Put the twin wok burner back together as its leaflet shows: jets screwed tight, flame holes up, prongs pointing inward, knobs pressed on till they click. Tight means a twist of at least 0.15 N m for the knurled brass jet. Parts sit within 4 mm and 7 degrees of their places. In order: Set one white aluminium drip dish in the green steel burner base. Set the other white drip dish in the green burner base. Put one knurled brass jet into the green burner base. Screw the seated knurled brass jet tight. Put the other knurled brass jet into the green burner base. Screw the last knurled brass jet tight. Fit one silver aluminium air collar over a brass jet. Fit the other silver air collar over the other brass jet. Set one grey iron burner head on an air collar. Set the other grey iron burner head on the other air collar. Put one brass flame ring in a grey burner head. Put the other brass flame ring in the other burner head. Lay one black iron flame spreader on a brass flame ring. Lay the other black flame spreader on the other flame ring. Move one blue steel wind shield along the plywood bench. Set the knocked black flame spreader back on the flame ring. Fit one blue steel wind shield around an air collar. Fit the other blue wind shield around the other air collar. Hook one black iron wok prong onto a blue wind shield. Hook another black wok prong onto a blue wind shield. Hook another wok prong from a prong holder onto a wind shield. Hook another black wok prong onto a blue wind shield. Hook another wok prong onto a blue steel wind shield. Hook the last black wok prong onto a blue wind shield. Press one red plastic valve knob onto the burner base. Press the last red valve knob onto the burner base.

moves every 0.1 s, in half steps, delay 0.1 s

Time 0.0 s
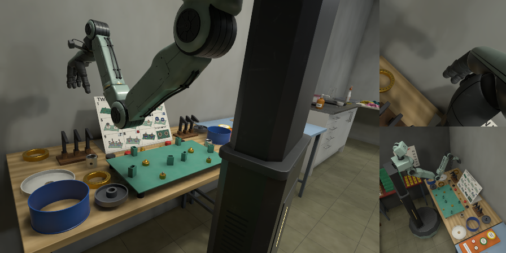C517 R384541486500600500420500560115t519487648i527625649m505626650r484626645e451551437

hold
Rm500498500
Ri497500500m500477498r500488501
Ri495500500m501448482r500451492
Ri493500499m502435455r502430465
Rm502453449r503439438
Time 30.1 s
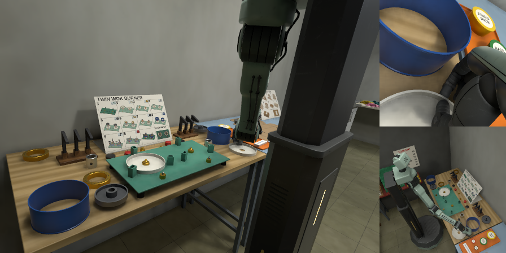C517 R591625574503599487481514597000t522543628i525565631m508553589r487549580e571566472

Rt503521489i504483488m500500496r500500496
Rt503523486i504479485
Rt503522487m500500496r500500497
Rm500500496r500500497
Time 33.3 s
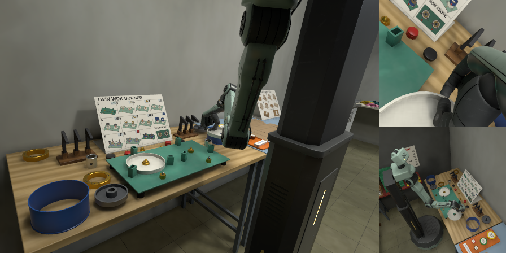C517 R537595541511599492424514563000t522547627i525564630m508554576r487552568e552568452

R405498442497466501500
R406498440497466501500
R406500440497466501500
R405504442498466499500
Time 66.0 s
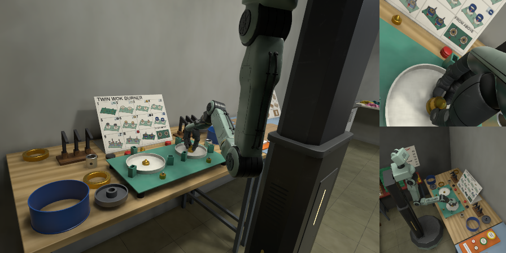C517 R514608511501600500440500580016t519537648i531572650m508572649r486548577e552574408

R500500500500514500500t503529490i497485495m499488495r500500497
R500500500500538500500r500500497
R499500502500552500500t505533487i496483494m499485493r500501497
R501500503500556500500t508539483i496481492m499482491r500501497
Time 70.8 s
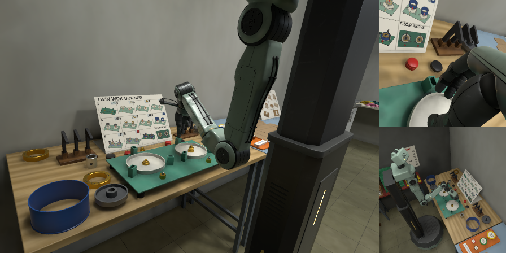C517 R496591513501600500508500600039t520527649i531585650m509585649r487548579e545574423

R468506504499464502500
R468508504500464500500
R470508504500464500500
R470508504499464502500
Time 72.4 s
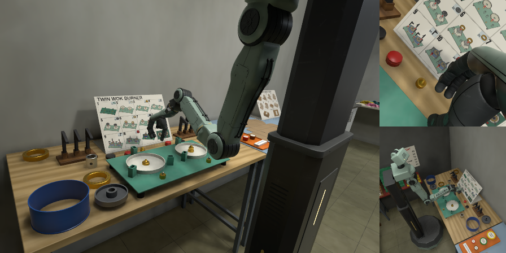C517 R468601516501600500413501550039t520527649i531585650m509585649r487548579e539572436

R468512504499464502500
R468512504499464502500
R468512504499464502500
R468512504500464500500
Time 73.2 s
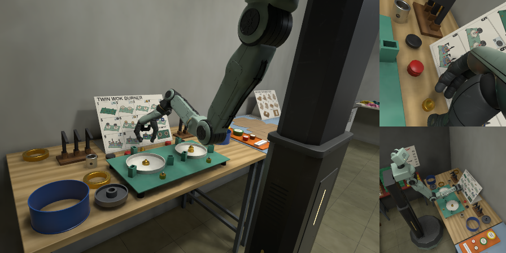C517 R453606518501600500400501495039t520527649i531585650m509585649r487548579e529566452

R480508502500476500500
R488504502499486502500
hold
hold
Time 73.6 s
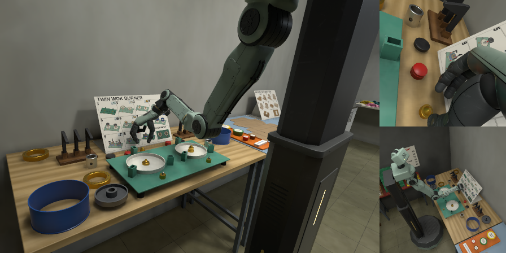C517 R449608518500600500402500480039t520527649i531585650m509585649r487548579e524562458

hold
R500524500
R500548500
R501556498502500501500
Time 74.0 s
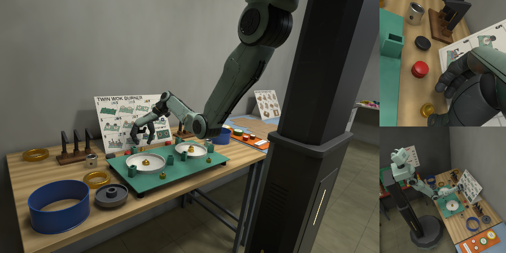C517 R449612518500600499402500480039t520527649i531585650m509585649r487548579e524562458

R501550498
R501530498
hold
hold
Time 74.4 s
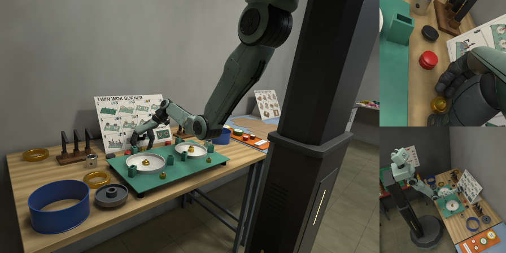C517 R449620518500600500402500480039t520527649i531585650m509585649r487548579e525563457

R500498500t500502500i500498500m499499500
Rt500505500i500494500m499496500
R500498500
Rt500505500i500494500m500496500
Rt499504500i500494500m500496500
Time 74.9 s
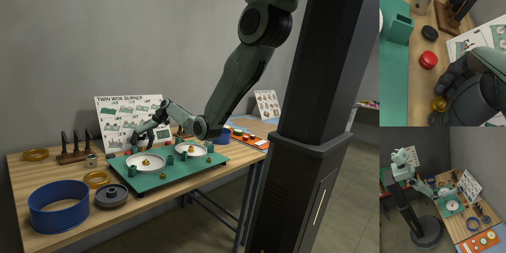C517 R450620518500600500402500480031t520531649i531580650m508582649r487548579e525563457

Rt499504500i500494500m500496501
Rt500504500i500494500m500496501
Rt500501500i500498500m500495500
Rt500499500m500494500
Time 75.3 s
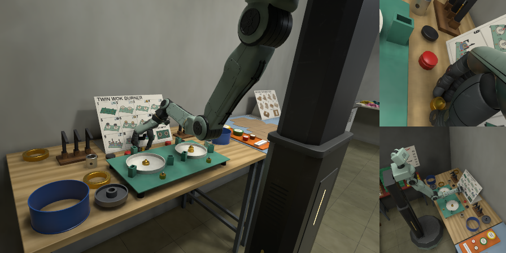C517 R450620518500600500402500480022t519535649i531574651m508577650r487548579e525563457

Rm500494499
Rt500503499i499497499m500500499
R500496500t501509498i499495499m500499499r500500499
R501476498t501512498i499494499m500499499r500500496
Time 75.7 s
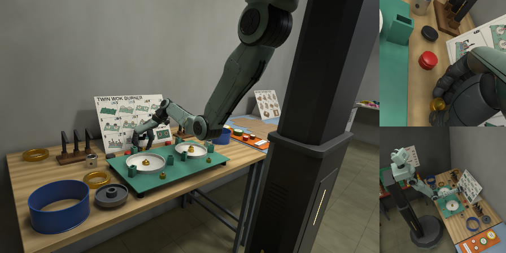C517 R449620518500600500402500480021t519533649i531573650m508573650r487548579e525563457

R501450494t501510498m500497499
R503428482500496500500i499494498m500496498r500500496
R509418465500494500500r500500497
R516428444498490499500t502510497i499493497m500495498r500500497
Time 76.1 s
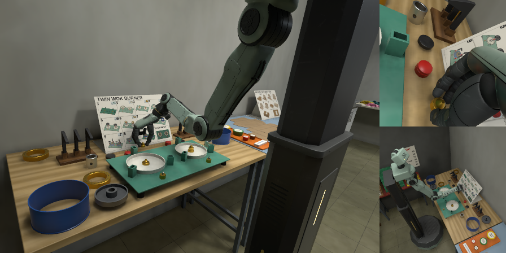C517 R450610516500600501402500479019t519536649i531573651m508574650r487548575e525563456

R521444426498486499500t502512497r500501497
R522466414498482499500i499493498r500501497
R523486406499480497500r500501497
R525500402499480497500r500501497
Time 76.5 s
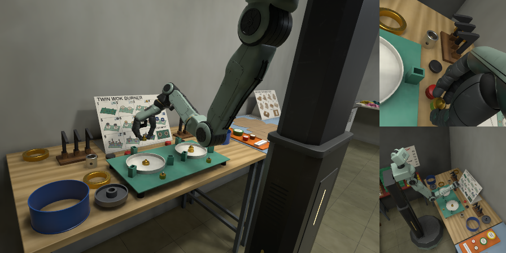C517 R454597501499600501405500470018t519536649i531573650m508573649r487549571e529567448

R525506402498482499500
R527510403498482499500
R525510406496482498500r500502498
R522510418496482498500
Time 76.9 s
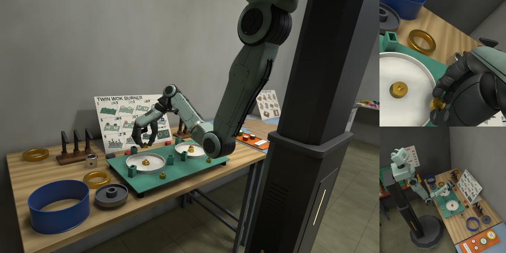C517 R460598480500600502410501457018t519536649i531573650m508573650r487550569e536572435

R516508437498486499500
R509504465
hold
R501500498
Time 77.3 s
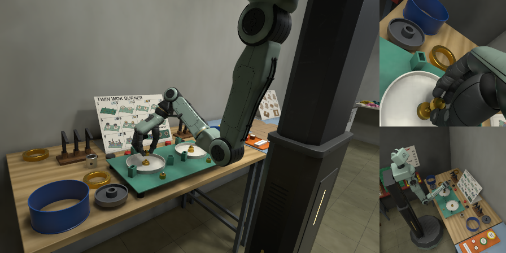C517 R463599466500600501414501448018t519536649i531573650m508573650r487552567e541573427

hold
R500502500
R500516500
R500530500
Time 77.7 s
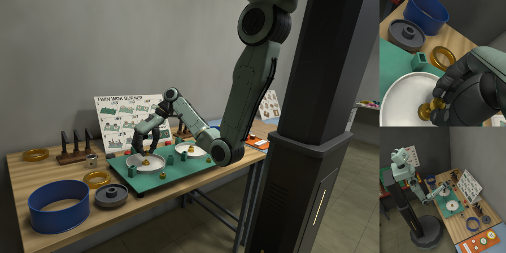C517 R464599465500600500414501448018t519536649i531573650m508573650r487552567e541573427

R500532500
R501528498
R500516500
hold
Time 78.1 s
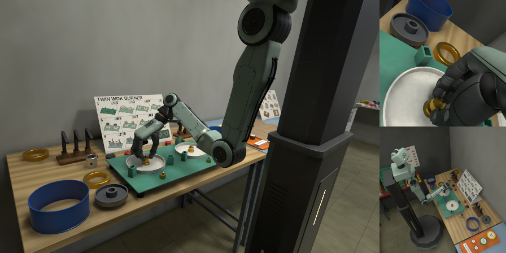C517 R464606465500600500414501448018t519536649i531572650m508573649r487552567e543574425

hold
R500504500500530500500
R500504500500562500500
R501504498500572500500
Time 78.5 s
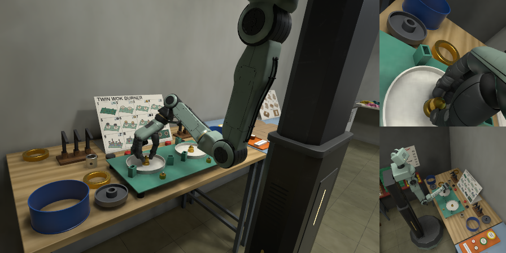C517 R463606466500600500410500457018t519536649i531572650m508573649r487552567e545574423

R501504498500572500500
R500504500500570500500
R500504500502564501500
R501502498502544501500
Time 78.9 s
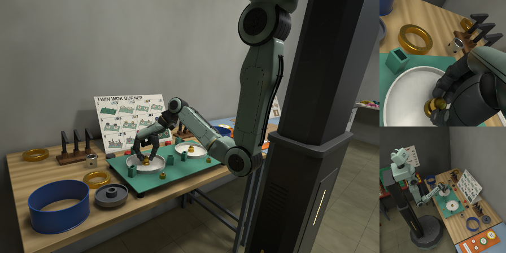C517 R463606465501600499400501509018t518536649i531572650m508574649r487552567e555574413

Rt504512497
R500504500500504500500
hold
Rt503511498
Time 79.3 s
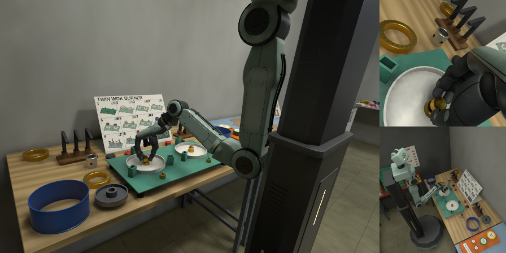C517 R463606465501600500404501528018t519536649i531572650m508574649r487552567e558574411

Rt501505499i499497499m500498499
Rt499500500i500501500m500501500
Rt500499500
Ri500501500m500501500
Rt500499500i500501500m500501500
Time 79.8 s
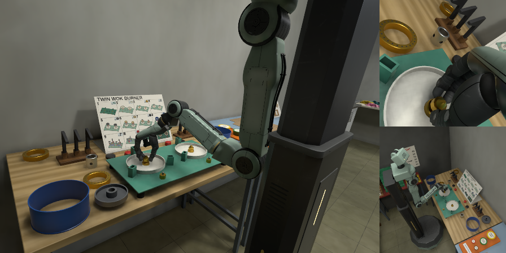C517 R463606465501600500404501529021t518534649i531574650m508575650r487552567e558574411

Rt500498500i500502500m500502500
Rt500494500i500507500m500506500r500499502
Rt501493500i500510500m500508500r500498506
Rt501496500i499508500
Rt501499500r500499506
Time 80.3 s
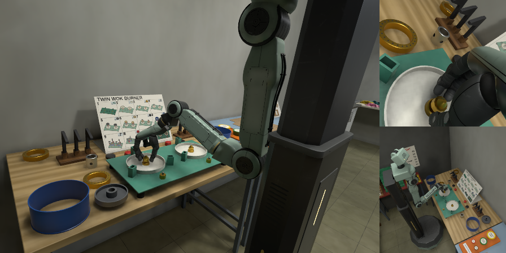C517 R463606465501600500404501529032t519529649i531580650m508580650r487551569e558574411

Rr500499506
Rr500499506
R492502503i500499500r500499504
R480504507499500502500r500499502
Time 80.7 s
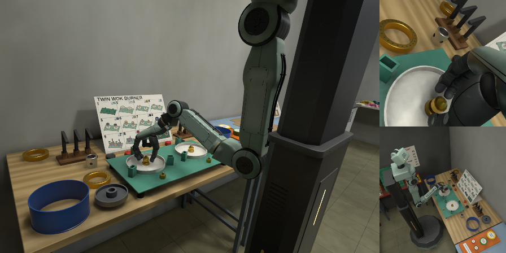C517 R463606465501600500404501529037t519528649i530584650m508584650r487549577e558574411

R475504498499498502500
R476502485500496500500r500500501
R471498485502494501500t500505499
R466498492501492503500t501508499
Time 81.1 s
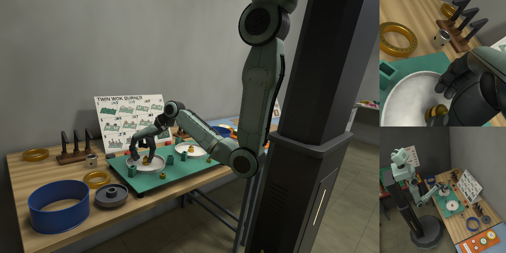C517 R459607464500600499404501527042t519523649i530583650m508584650r487548579e556574413

R467500505499494502500t500510498
R472500520500494500500t498511498
R485498530500492500500t496509498
R498498534500492500500t494505499
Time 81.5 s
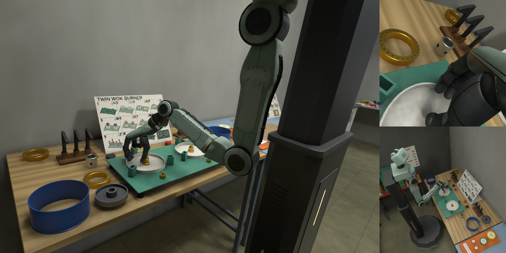C517 R453607464500600499403500523035t524529648i530583650m508584650r487549580e551574416

R514500528500492500500t494500500
R525502522502492501500t495497501
R532502507500492500500t497495501
R532502492500494500500t498492502
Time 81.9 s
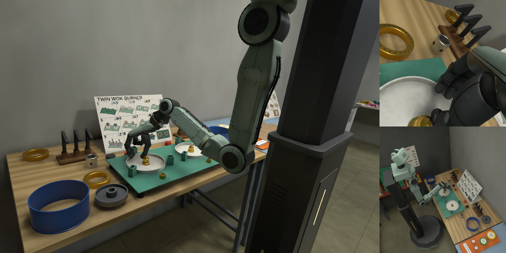C517 R454607471500600500401500517027t518537647i530583650m508584650r487549580e549574418

R527502479500494500500t501490502
R520502469500494500500t503490502
R504500465500492500500t507492502
R490500463498492499500t509497501
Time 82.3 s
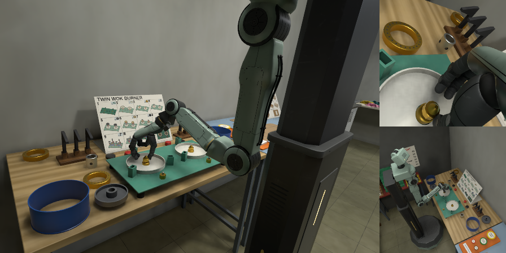C517 R460607468500600500401500512037t512528648i530583650m508584650r487549580e553574415

R475500472498494499500t509501500
R467500486500494500500t507505500
R467500501500494500500t503507499
R472500514499494502500t500508499
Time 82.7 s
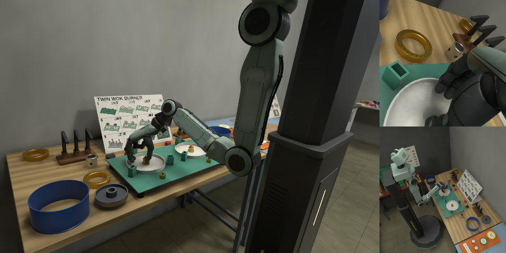C517 R456607462500600500400500506043t523522649i530583650m508584650r487549580e552574416

R483498525499492502500t497506499
R495500533500492500500t494505499
R507500534500494500500t492501500
R521502527500494500500t491497500
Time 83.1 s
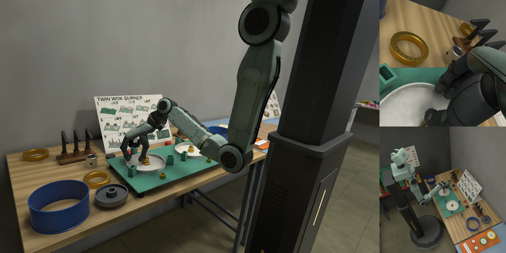C517 R452607466500600499400500501031t527534648i530583650m508584650r487549580e547574420

R531502513502492501500t492493501
R536502498500492500500t494490502
R532502486500492500500t498488502
R525502474500492500500t502489502
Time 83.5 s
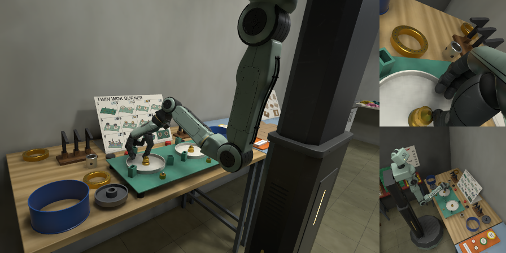C517 R457607469499600500400499496029t515535647i530583650m508584650r487549580e548574419

R511502465499494497500t505492501
R497502462499494497500t507497501
R483502469500494500500t508502501
R472500479500494500500t507506500
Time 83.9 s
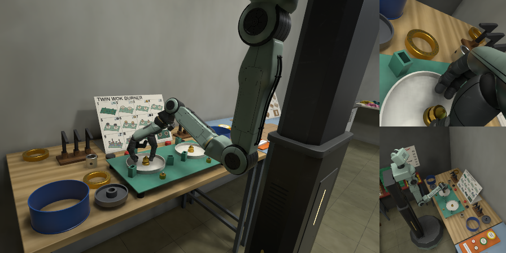C517 R460607463500600500400500491045t514520649i530583650m508584650r487549580e551574417

R467500495500492500500t505510499
R468500508499492502500t502512499
R476498520499494502500t498511499
R488500532500494500500t495508499
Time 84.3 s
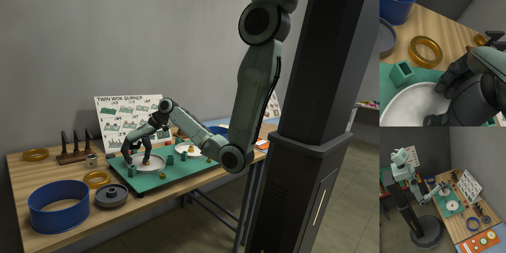C517 R454607461500600500401500485040t526525649i530583650m508584650r487549580e547574419

R503500534500492500500t493504499
R516502529500492500500t492499500
R527502518500492500500t493495500
R534502506500494500500t495492501
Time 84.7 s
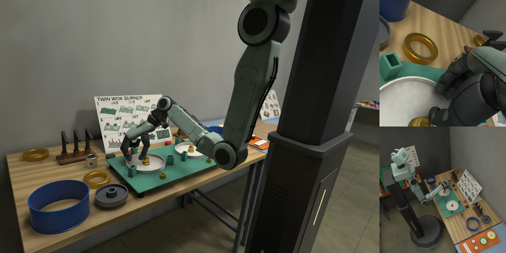C517 R453607467500600500402500480026t521538647i530583650m508584650r487549580e544574423

R534502491500494500500t498489502
R529502478500492500500t501488502
R519502467498492499500t505490502
R506502461498494499500t509495501
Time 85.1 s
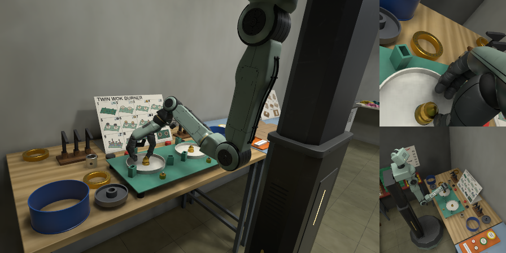C517 R459607466499600500403499475036t511529648i530583650m508584650r487549580e547574421

R497500471500496500500t510501501
Rt508505500
Rt505508500
Rt502507499
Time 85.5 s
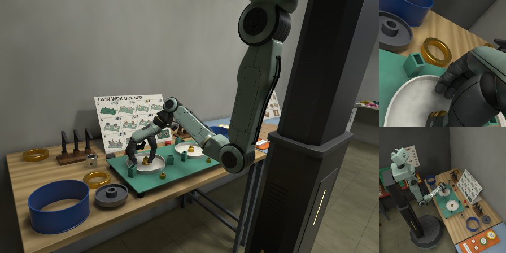C517 R460607461499600500404499472042t521522649i530583650m508584650r487549580e549574419

Rt500506499
R491500496500498500500t499505499
R479500489500496500500t498504499
R471500492500494500500t497505499
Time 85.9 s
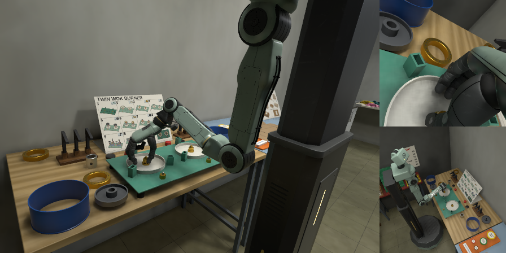C517 R459607460499600499404499471038t524527649i530583650m508584650r487549580e548574419

R467500501500492500500t496505499
R471500516500492500500t495505500
R482500527500492500500t493502500
R497500532500492500500
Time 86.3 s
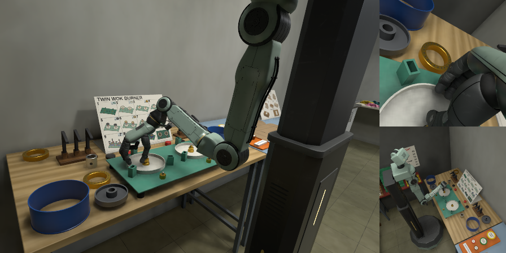C517 R453607460500600499406500467032t524532648i530583650m508584650r487549580e544574423

R511500531500494500500t494496500
R523500523500494500500t497495501
R532502512500492500500t499493501
R534502497500492500500t501492501
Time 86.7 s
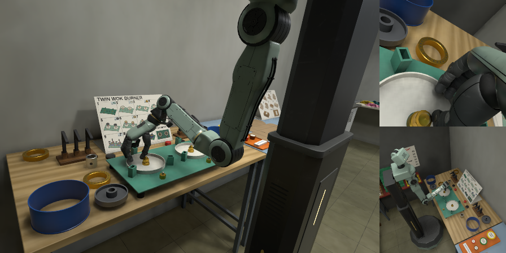C517 R454607466500600499408500462030t516534648i530583650m508584650r487549580e541573426

R531500483500494500500t503494501
R522500470500494500500t505495501
R508500462500494500500t507499501
R493500462501492498500t507502500
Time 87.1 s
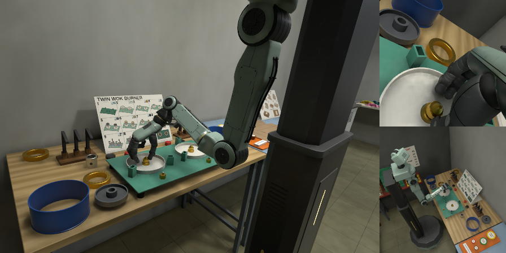C517 R461607464499600500410499457040t514524649i530583650m508584650r487549580e544574423

R479500469500492500500t506506500
R469500482500494500500t503508499
R465500496500494500500t500507499
R468498513499494502500t498506499
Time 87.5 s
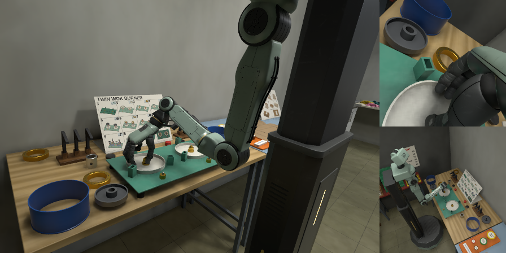C517 R458608457500600500412500452040t524525649i530583650m508584650r487549580e544574422

R475500526499494502500t496504499
R490500533500492500500t495501500
R505500535500492500500t494498500
R519500528500494500500t494495501
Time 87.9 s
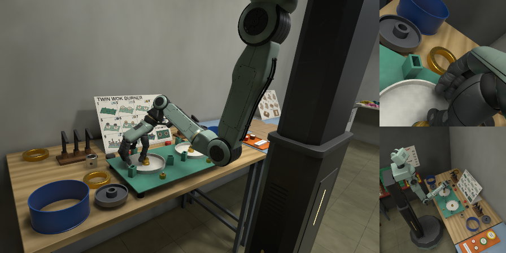C517 R453607461500600500415500448029t523535648i530583650m508584650r487549580e538573428

R531502518500494500500t496492501
R537502505500492500500t499490501
R537502490500492500500t501490502
R528500475500494500500t505493501
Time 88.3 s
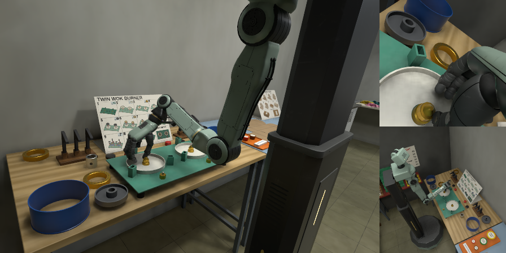C517 R458607466499600500418499443033t514531648i530583650m508584650r487549580e539573429

R516500463499494497500t506497501
R500500461499494497500t506501500
R485500465500492500500t505504500
R473500477500492500500t502506500
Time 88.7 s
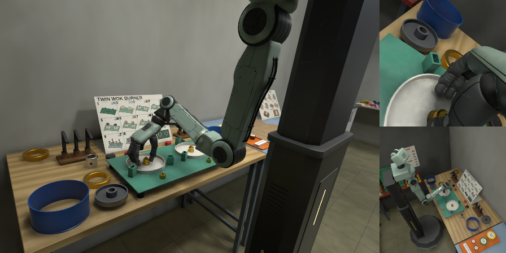C517 R462607459500600500421500439043t519521649i530583650m508584650r487549580e542574425

R466500492500494500500t500507499
R468500508500494500500t498506499
R473500521499494502500
R484500532499492502500t494502500i500501500
